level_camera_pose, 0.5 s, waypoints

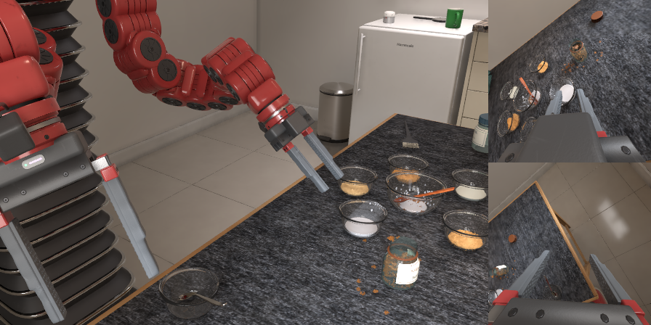R -132 289 357, 38 90 -21, -90 30 -30, 80. L 152 401 789, 62 71 -34, -74 36 -57, 30. Camera 1296, 0 42 91, 100 1 0
R467572339538590479410530470080 L538600447562571466426536443030

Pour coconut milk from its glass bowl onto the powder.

L537594448564568463428537442030
